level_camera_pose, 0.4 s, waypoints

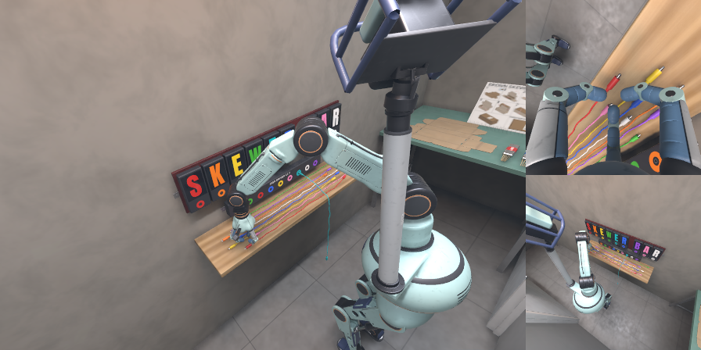R -152 814 712, 0 100 0, -72 0 70, 23, tips 0 -19 133, 17 10 133, -16 10 133. Base. Camera 1661, -6 56 83, 99 10 0
R462704428500600500428500570023t500500500i500500500m500500500 B500500500

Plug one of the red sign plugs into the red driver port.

R461716429500600500426500567023t500499500
